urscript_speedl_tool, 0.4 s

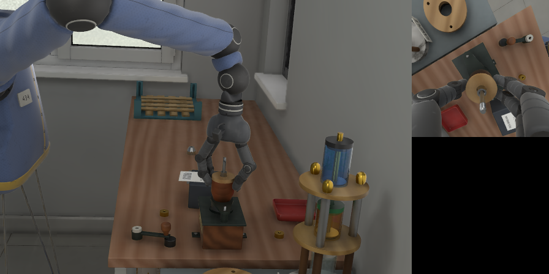R 79 578 1415, -2 100 0, -88 -2 47, 49, tips 0 -36 176, 15 35 178, -15 35 178. Base. Camera 737, 2 31 95, 100 -6 0

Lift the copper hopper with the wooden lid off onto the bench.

speedl(in_tool([0.001, -0.001, -0.012, 0.00, 0.00, 0.00]), a=5)
rq_move(199)
set_thumb([0.000, 0.011, -0.003])
set_index([0.000, -0.009, -0.003])
set_middle([0.000, -0.012, -0.003])
set_base([0.000, 0.000, 0.000])
